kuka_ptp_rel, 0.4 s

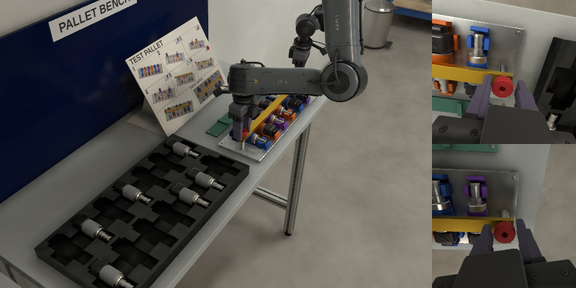R joints -48 19 -35 118 36 -64 14, 67 -157 82, 0 0 -100, -16 -99 0, 39. L joints -20 28 -13 108 -66 -67 -116, 229 243 84, 0 -1 -100, 40 92 -1, 39. Torso joints 707. Base. Camera 87 1380 948, 15 -77 -63, -98 -20 0

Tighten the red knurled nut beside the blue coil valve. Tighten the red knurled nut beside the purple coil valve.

R: PTP_REL {A1 10.52, A2 14.56, A3 -12.41, A4 0.36, A5 -11.48, A6 -3.46, A7 -22.73}
L: PTP_REL {A1 -6.58, A2 -13.34, A3 11.92, A4 1.38, A5 10.35, A6 -7.13, A7 25.78}
